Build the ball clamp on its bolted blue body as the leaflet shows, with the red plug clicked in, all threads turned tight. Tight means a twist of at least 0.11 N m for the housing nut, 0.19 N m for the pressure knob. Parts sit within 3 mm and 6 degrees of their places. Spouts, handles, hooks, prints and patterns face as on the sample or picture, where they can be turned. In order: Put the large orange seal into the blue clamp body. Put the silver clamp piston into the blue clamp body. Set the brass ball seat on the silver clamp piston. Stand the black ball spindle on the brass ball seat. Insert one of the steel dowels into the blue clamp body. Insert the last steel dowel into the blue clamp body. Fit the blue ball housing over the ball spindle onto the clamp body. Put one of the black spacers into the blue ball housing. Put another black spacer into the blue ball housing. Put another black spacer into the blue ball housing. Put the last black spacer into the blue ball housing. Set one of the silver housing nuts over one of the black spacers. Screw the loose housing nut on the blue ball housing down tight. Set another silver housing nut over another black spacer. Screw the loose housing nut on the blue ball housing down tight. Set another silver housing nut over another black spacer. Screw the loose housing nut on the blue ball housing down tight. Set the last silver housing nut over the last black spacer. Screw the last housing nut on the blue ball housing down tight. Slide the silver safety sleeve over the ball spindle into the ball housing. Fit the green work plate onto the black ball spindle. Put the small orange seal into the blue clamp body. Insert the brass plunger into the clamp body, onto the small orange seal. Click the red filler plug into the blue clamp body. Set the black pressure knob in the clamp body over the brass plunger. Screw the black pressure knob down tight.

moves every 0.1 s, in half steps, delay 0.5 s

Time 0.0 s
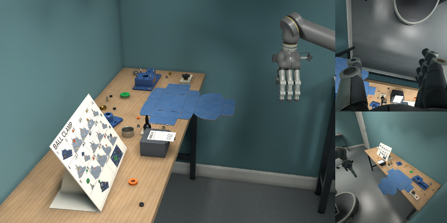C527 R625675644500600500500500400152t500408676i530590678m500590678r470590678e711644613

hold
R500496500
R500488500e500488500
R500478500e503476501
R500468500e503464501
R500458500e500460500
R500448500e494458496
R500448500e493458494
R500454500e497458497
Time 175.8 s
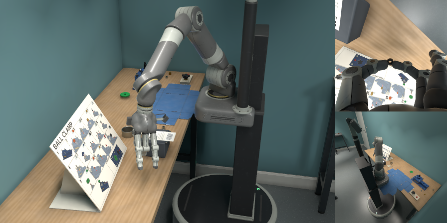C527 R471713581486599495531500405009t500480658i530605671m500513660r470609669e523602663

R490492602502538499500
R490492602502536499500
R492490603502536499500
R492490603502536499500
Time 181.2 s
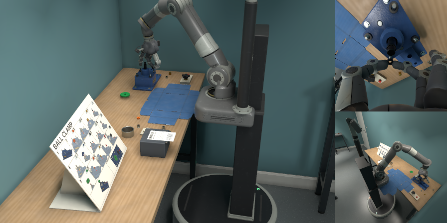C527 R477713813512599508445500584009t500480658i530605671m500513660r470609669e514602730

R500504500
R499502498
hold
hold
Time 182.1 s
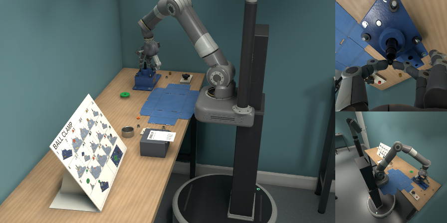C527 R477715813512599508445500584009t500480658i530605671m500513660r470609669e513603731

R500508500
R500504500
hold
hold
hold
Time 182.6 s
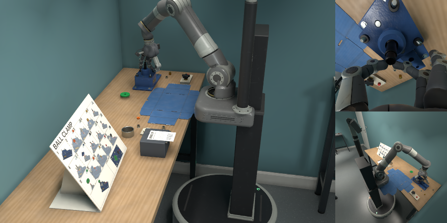C527 R477718813512599508445500584009t500480658i530605671m500513660r470609669e512604732

Rt500502499m500498499r500502498
R500500500t500499500m500499500r500501500
Rt500498500m500502500
Rt500497500m500503500r500502499
Rt500496500m500505500
Rt500498500i500509495m500506500r500507495
Ri500513491r500510492
Ri500514490
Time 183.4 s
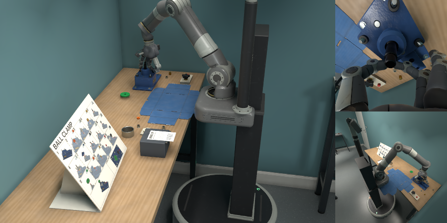C527 R477719813511599508445500584009t500480658i530605671m500513660r470608670e512604732

R500496500i500511491r500509493
R503482501i500508494r500507494
R507470506498502501500t500497500i500505496m500504500
R526480528496504506500
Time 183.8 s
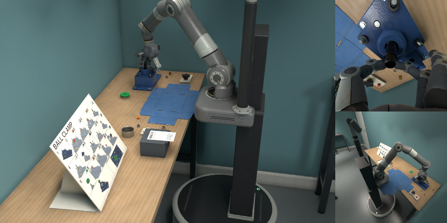C527 R477719813511599508445500584017t500477658i530607670m500517660r470611668e512604732

R548500551492508512500
R563516566490510516500i500503497
R565522569491510518500
R559524561492508517500
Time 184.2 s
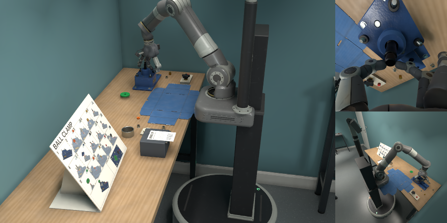C527 R477717813512599508445500584020t500477658i530622659m500520660r470622660e513604731

R550524552493506514500
R531524530495504509500
R512524512
R501514502501502502500
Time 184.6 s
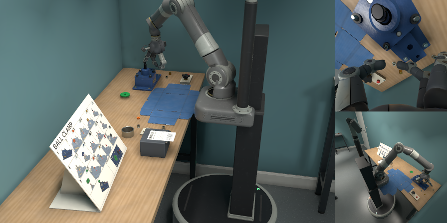C527 R486716822504600502450500586026t500474658i530621660m500524660r470624657e517604739

hold
hold
R500500500
hold
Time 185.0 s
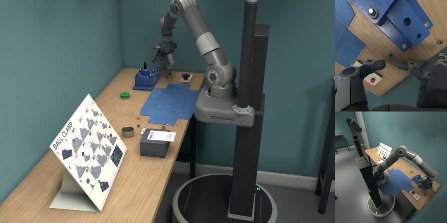C527 R496722833495600496454501589026t500474658i530622659m500524660r470624657e522608750

hold
hold
R501494482500514500500
R501490464501530497500
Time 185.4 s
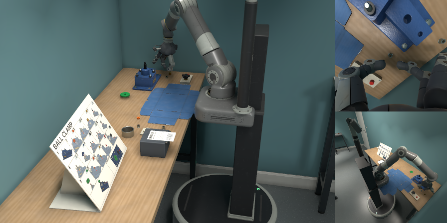C527 R496724833494600497455500589026t500474658i530622659m500524660r470624657e522608751

R501484449501542497500
R499482441501552497500
R502484451500556496500
R501488464500556496500
R500496485498556496500
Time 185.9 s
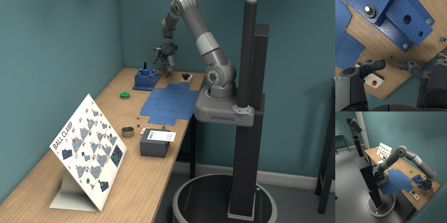C527 R497723831494600497462500592026t500474658i530622659m500524660r470624657e522607750

R499502503498556496500
R500508524498556496500e461526507
R501512539498556496500
R500516548499556498500
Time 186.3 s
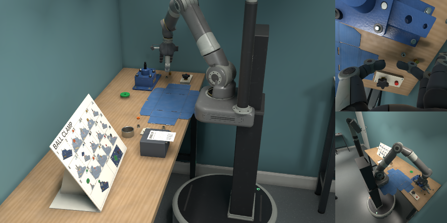C527 R497720820496600500500500600026t500474658i530622659m500524660r470624657e522601738

R502518552499552498500
R501514541499540498500
R500508529500528500500
R500502513500514500500
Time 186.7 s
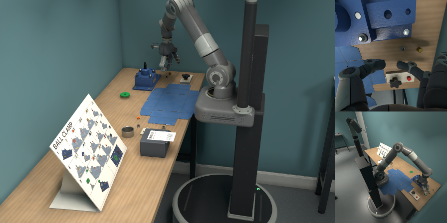C527 R497720822498600501543500590026t500474658i530622659m500524660r470624657e516603736

R502500504500504500500
hold
R500500500
hold
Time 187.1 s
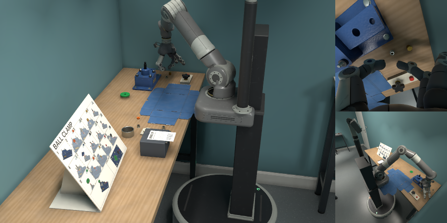C527 R497724832500600500571500570026t500474658i530622659m500524660r470624657e509612743

hold
hold
R500518500
R500536500
R500544500
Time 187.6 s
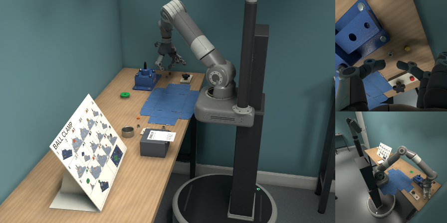C527 R497724833500600500574500567026t500474658i530622659m500524660r470624657e508614744

R502540499
R502534499
R500526500
R498514501
hold
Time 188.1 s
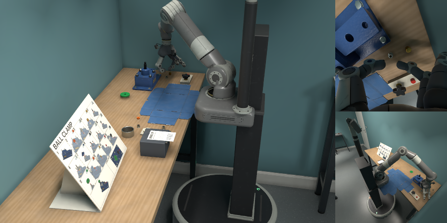C527 R497728833500600500574500567026t500474658i530622659m500524660r470624657e507615745

hold
hold
hold
R500502500t500506500i500502498m500495500
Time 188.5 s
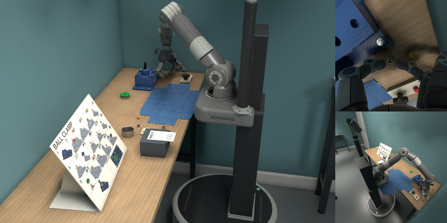C527 R497735833500600500574500567026t500474658i530622659m500524660r470624657e505618747

hold
Rm500495500
Rt500503500m500495500
Rt500502500m500495500
Rt500502500m500495500
Rt500503500m500495500
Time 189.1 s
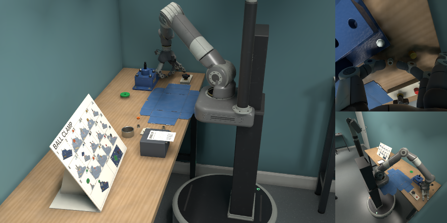C527 R497736833500600500574500567022t500476658i530622659m500522660r470624657e505619747

Rt500504500m500495500
Rt500504500m500495500
Rt500500499m500499499
Rt500501498i500501499m500496497r500497503
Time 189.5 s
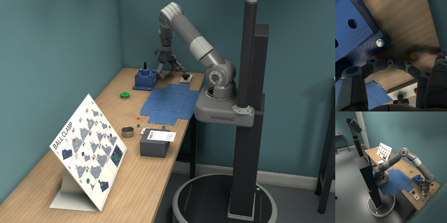C527 R497736833500600500574500567012t500480658i530621660m500516660r470624657e505619748

Ri500498502r500493506
R499498498t500503498i500496503m500495498
R499482498i500496503r500493505
R495464498i500496503m500496499r500494505
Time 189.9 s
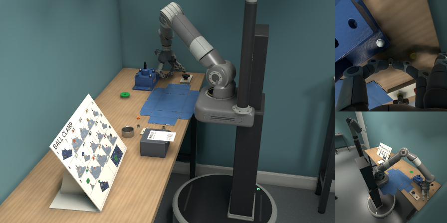C527 R497736833500600500574500567007t500482659i530621660m500513661r470624657e505619748

R478448490500504500500i500494504m500496498r500493505
R457440483500506500500i500494504r500493505
R435446475500506500500t500503499i500495504r500498501
R424454469500508500500i500495503r500498501
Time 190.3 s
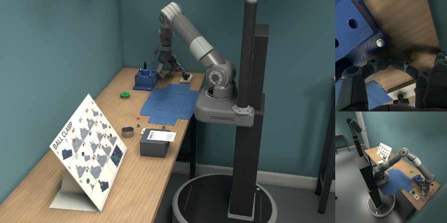C527 R497736833500600500574500567007t500481658i530618663m500512660r470618663e505619747

R416458466500510500500r500498501
R418458465500510500500i500500499r500496502
R419460467500510500500i500498501r500496502
R420462469498510501500
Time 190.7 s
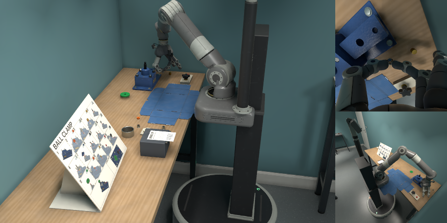C527 R490724831500600500576500565007t500481658i530612667m500512660r470610668e506615743

R427468472498508501500
R441476477500506500500
R466498485
R489516494
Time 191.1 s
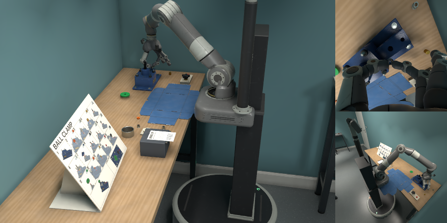C527 R472715823500600501581500559007t500482658i530608669m500512660r470608670e502614735

R498516501498500501500
R501506502
hold
hold
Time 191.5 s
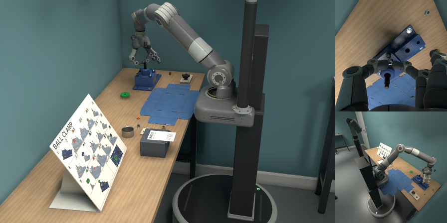C527 R458709817500600501584499554007t500482658i530606671m500512660r470606670e498615730

hold
R499506503
R500510504
R501510502
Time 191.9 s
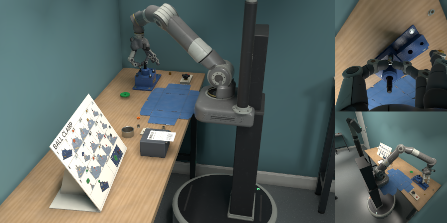C527 R457711817500600500584500554007t500482658i530606671m500512660r470606670e497617730

R501506497
R502506495
R501506497
R500506500
hold
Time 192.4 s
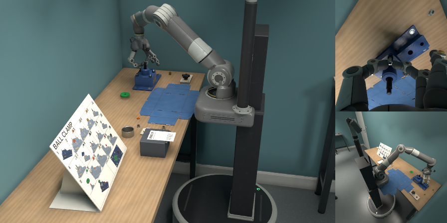C527 R457712818500600500584500554007t500482658i530606671m500512660r470606670e497617731

R500502500
R500502500
hold
Rt500503499i500499500
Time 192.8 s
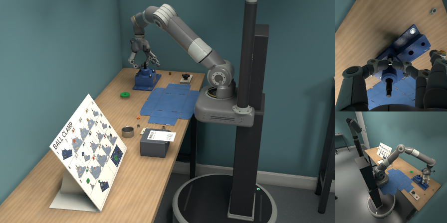C527 R458714817500600500584500554007t500482658i530606671m500512660r470606670e496617731

hold
hold
Rm500496498
R500502500t500502499m500497499
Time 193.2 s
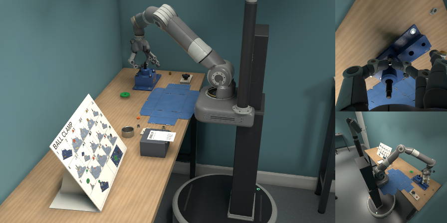C527 R458715817500600500584500554006t500482658i530606671m500511660r470606670e496618731

Rt500501500m500499500
R500500500t500499500m500501500
Rt500497500m500502500
R499498503t500496500m500504500
R496504506t500498500i500508495m500505500r500508495
R492510510i500512492r500513492
R485510520t500501500i500513491r500513491
R484508518i500511492r500511492
R489504472i500508494r500506495
R497500427i500506496r500503497e502470437
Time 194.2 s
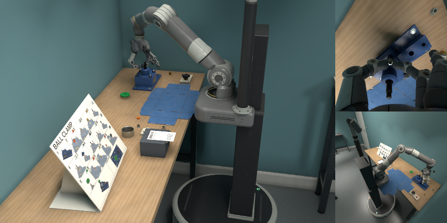C527 R457715817500600500584500554009t500481658i530605671m500513660r470606670e496618731

R521496442i500504497r500505496
R534502482m500491497
R530502550
R513500585
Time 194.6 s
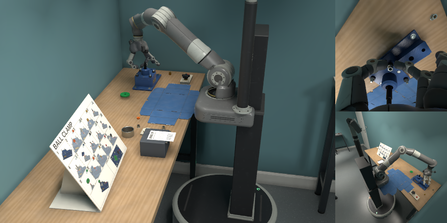C527 R455717821500600500584500554013t500480658i530618662m500517660r470618663e494621734

R480502558m500499500
R470506516t500506498m500501500
R474504453
R490498416t500502499
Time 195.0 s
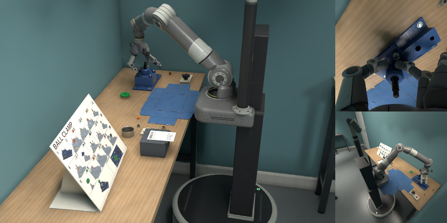C527 R458717812500600500584500554014t500481658i530624657m500518661r470623658e496616726

R519496441
R533500485m500491497
R530500550
R513502584m500498499
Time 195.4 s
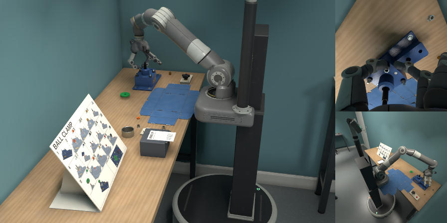C527 R456717822500600499584500554014t500479659i530624657m500516660r470624657e494622735

R481504559t500501500
R470506516t500506498m500501500
R471504452
R489498415t500501499
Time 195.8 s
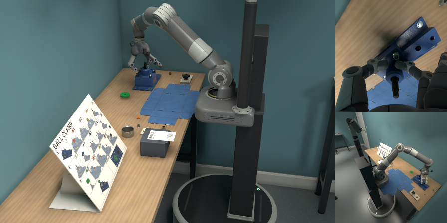C527 R458717812500600500584500554014t500481658i530624657m500519660r470624657e496616726

R521496442
R535500486m500491497
R530500550
R510502584m500498500
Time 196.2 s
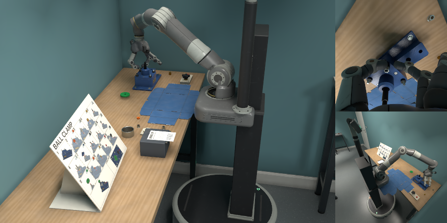C527 R456717822500600499584500554014t500480658i530624657m500517660r470624657e494622735

R480502558t500501500
R470506516t500506498
R472504453t500505499
R488498417t500502500
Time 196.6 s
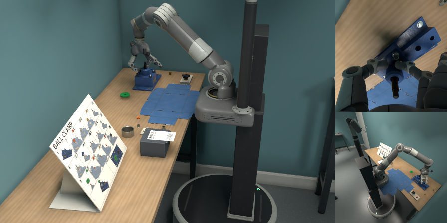C527 R459717812500600500584500554014t500481658i530624657m500519660r470624657e497615726

R521496442
R535502481
R528502546m500495498
R510502584m500499499
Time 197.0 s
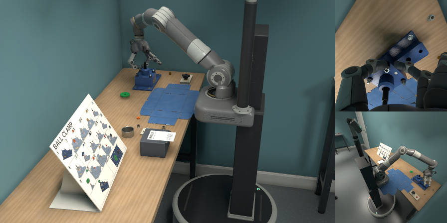C527 R456717822500600499584500554014t500479658i530624657m500517660r470624657e494622735

R481502559
R471508518t500505498
R472504453t500504498e487496462
R488498417t500501499
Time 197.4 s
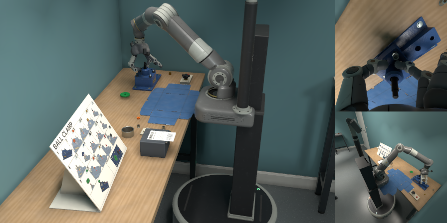C527 R459717812500600500584500554014t500481658i530624657m500518661r470624657e497615726

R520496442
R534502484m500491497
R529502548
R509500582
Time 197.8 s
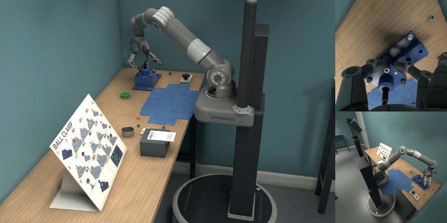C527 R456718822500600499584500554014t500480659i530624657m500517660r470624657e494622735

R480502558
R471506518t500506498m500500501
R474504453
R489498415t500502500
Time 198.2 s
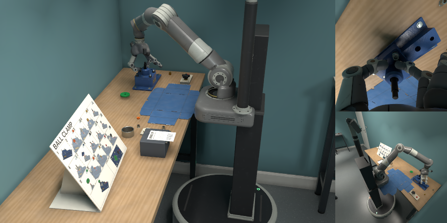C527 R459717812500600500584500554014t500481658i530624657m500518660r470624657e496616726

R519496441
R534504484m500492496
R530502550m500495497
R510500584m500499499
